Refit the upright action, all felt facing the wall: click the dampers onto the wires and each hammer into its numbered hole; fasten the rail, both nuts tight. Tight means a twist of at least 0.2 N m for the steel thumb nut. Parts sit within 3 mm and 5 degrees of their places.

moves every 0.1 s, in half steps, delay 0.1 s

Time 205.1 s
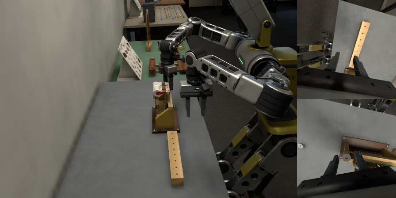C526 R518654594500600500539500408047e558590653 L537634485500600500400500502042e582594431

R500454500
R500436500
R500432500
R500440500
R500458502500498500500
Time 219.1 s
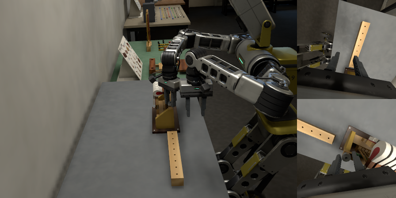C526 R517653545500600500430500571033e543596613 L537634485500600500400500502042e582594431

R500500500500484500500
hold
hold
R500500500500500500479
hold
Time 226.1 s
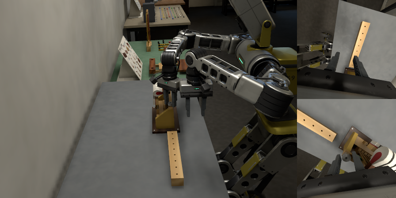C526 R517653545500600500425500566034e543597613 L537634485500600500400500502042e582594431

R500500500
hold
R500500500500500500478
R500500500
hold
hold
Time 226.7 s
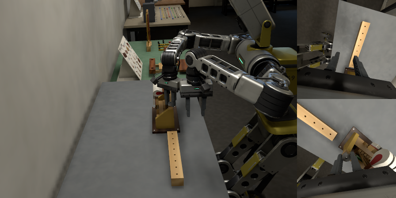C526 R517653545500600500424500565024e543597613 L537634485500600500400500502042e582594431

R500500500500506500500
R500500500500534500500
R500500500500564500500
R500500500500590500500
R500500500500604500500e502484496
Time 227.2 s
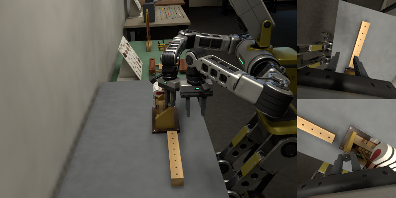C526 R517653545500600500450500586023e543596613 L537634485500600500400500502042e582594431

R500500500500610500500
R500500500500612500500
R500500500500612500500
R500500500500612500500
R500500500500612500500
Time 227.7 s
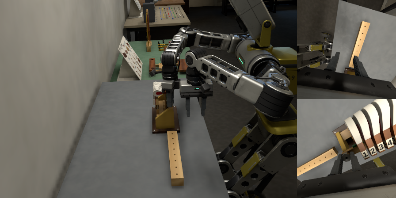C526 R517653545500600500549500587023e544593612 L537634485500600500400500502042e582594431

R500500500500612500500
R500500500500612500500e506478496
R500500500500612500500
R498500500500612500500
R498500500500612500500
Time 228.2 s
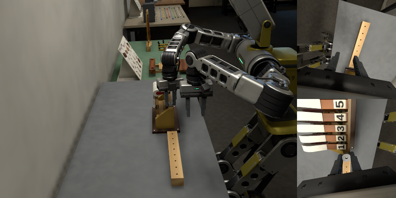C526 R518653545500600500600500501023e545588611 L537634485500600500400500502042e582595431

R498500500500612500500
R498500500500608500500
R498500500500582500500
R498500500500552500500
R498500500500538500500
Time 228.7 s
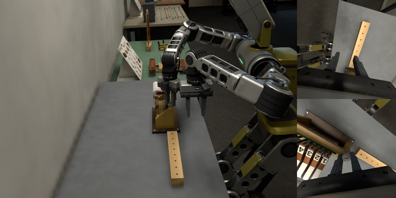C526 R518653545500600500563500422023e546585610 L537634485500600500400500502042e582594431

R498500500500538500500
R498500500500538500500
R498500500500542500500
R498500500500568500500
R498500500500596500500e508478490
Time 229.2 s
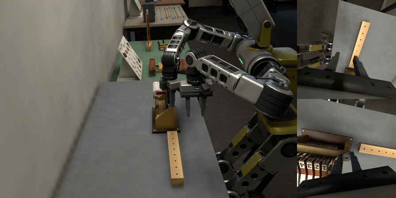C526 R518653545500600500528500404023e546583609 L537634485500600500400500502042e582594431

R498500500500608500500
R498500500500610500500
R498500500500612500500
R498500500500612500500
R498500500500612500500
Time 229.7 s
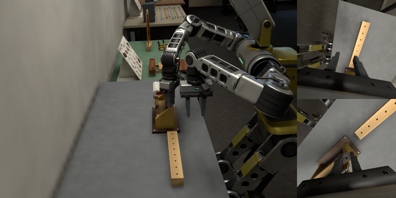C526 R518653545500600500433500426023e549577606 L537634485500600500400500502042e582594431

R498500500500610500500
R498500500500598500500e515474481
R498500500500580500500
R498500500500546500500
R500500500500516500500
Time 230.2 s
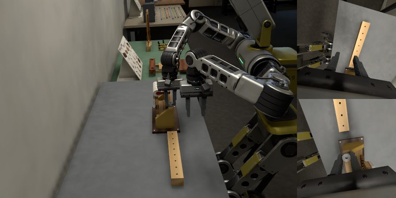C526 R518653545500600500400500504023e552572603 L537634485500600500400500502042e582594431

hold
hold
R500500500500468500511
R500500500500432500500
R500500500500408500500
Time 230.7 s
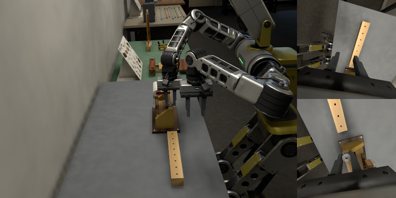C526 R517653545500600500400500490034e551573604 L537634485500600500400500502042e582594431

R500502500500394500500
R500500500500390500500
R500500500500388500500
R500500500500388502500
R500500502500388502500
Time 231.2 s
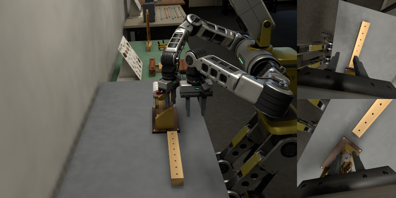C526 R517653545500600500454500411034e548580608 L537634485500600500400500502042e582594431

R500500500500388500500
R500502500500390500500
R498500500500390500500
R500500500500388500500
R500500500500388500500
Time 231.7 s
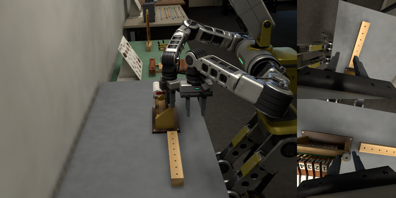C526 R517653545500600500554500416034e545586610 L537634485500600500400500502042e582594431

R500500500500388500500e496512502
R500500500500388500500
R500500498500388500500
R500502500500388500500
R500502500500388500500
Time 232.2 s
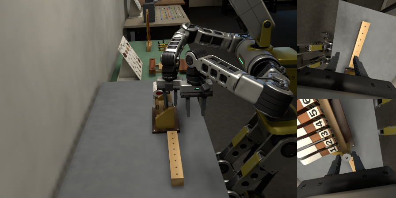C526 R517653545500600500600500506034e544590611 L537634485500600500400500502042e582594431

R500500500500388500500
R500500500500388500500
R500500500500388500500
R502500500500390500500e498508500
R500500500500390500500
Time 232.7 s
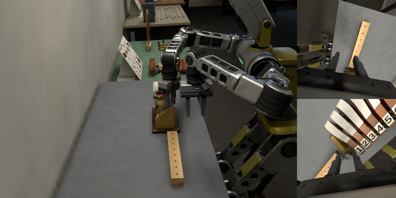C526 R517653545500600500545500589034e543594612 L537634485500600500400500502042e582594431

R500500500500388500500
R500500500500388500500
R500500500500390500500
R500500500500402500500
R500500500500420500500
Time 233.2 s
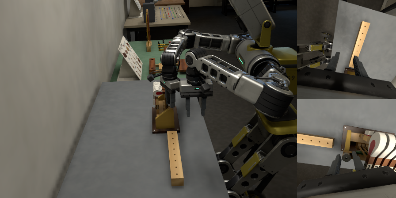C526 R517653545500600500446501584034e543597613 L537634485500600500400500502042e582594431

R500500500500454500500
R500500500500484500500
hold
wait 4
R502500500
hold
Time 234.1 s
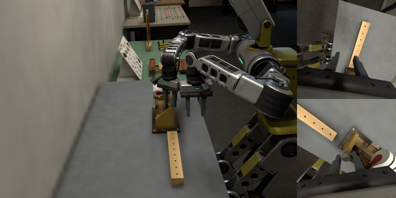C526 R517653545500600500424500566034e543598613 L537634485500600500400500502042e582594431

hold
hold
R500500500500500500478
hold
hold
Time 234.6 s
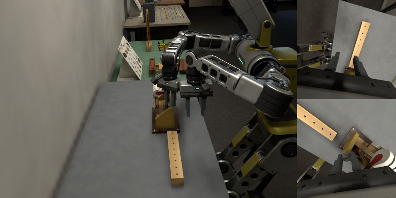C526 R518653545500600500424500566023e543598613 L537634485500600500400500502042e582594431

hold
R500500498500518500500
R500500498500548500500e502488498
R500500498500578500500
R500500498500598500500
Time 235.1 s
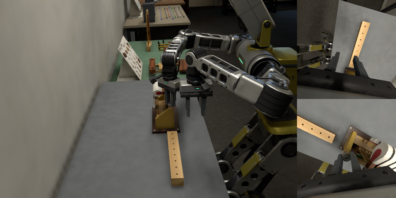C526 R518653545500600500450500587023e543596613 L537634485500600500400500502042e582594431

R500500498500608500500
R500500498500612500500
R500500498500612500500
R500500498500612500500
R500500500500594500500
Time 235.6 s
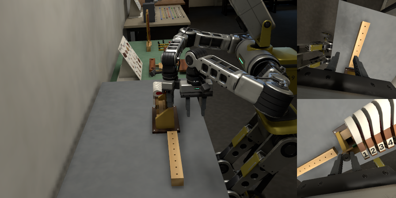C526 R518653545500600500549500587023e543593612 L537634485500600500400500502042e582594431

R500500500500564500500
R500500500500544500500
R500500500500538500500e502488496
R500500500500538500500
R500500500500538500500
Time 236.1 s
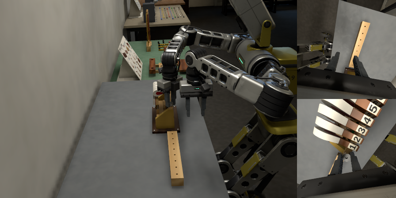C526 R518653545500600500584500555023e544591612 L537634485500600500400500502042e582594431

R500500500500536500500
R500500500500536500500
R500500500500536500500
R500500500500536500500
R500500500500536500500
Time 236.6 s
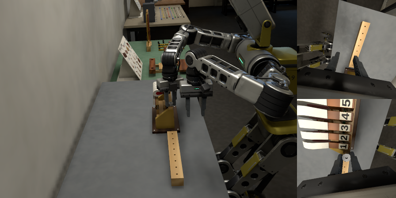C526 R518653545500600500597500523023e544590612 L537634485500600500400500502042e582594431

R500500500500538500500
R500500500500554500500
R500500500500582500500
R500500500500604500500
R500500500500612500500
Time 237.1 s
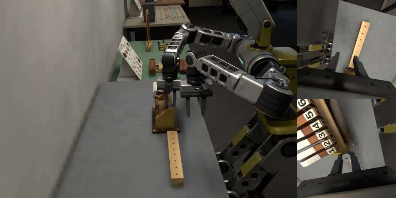C526 R517654545500600500592500460023e545588611 L537634485500600500400500502042e582594431

R500500500500612500500e508478492
R500500500500612500500
R500500500500612500500
R500500500500496500500 L500500500
hold
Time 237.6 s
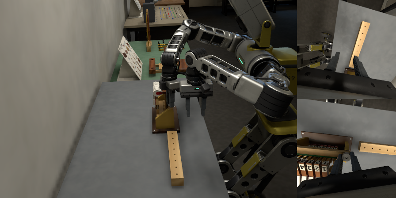C526 R517654545500600500543500410023e546584610 L537634485500600500400500502042e582595431

hold
hold
hold
R500500500500512500500
R500500500500526500500
R500500500500536500500
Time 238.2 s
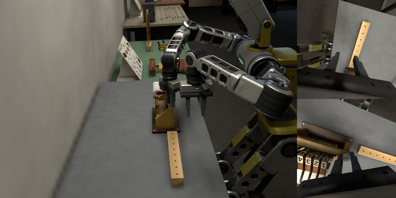C526 R517654545500600500547500412023e546585610 L537634485500600500400500502042e582595431

R500500500500536500500
R500500500500524500500
hold
hold
R500500500500504500525
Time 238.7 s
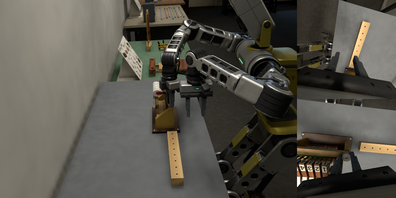C526 R517654545500600500531500405023e546584610 L537634485500600500400500502042e582595431

hold
hold
hold
hold
hold
R500476500
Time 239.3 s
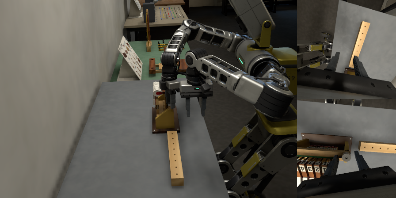C526 R517654545500600500529500404048e546584610 L537634485500600500400500502042e582595431

R500452500
R500432500
R500424500
R500426504
R507440512
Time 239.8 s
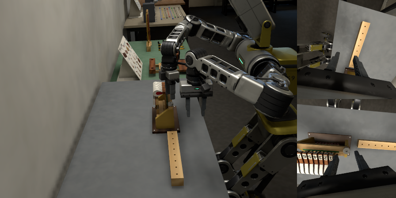C526 R517638545500600500529500404048e549577610 L537634485500600500400500502042e582595431

R516454533e518470533
R525468559e521470561
R536476586
R545482606
R549486616
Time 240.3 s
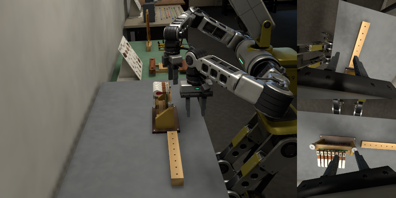C526 R524628560500600500529500404048e556570629 L537634485500600500400500502042e582595431

R550488618
R552490618
R551492616e569512603
R547492606e570516591
R540494594e566522575
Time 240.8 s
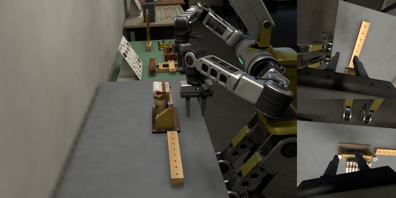C526 R538625592499600500529500404048e573572658 L537634485500600500400500502042e582595431

R527496569
R516496541
R507498518
R502500506
hold
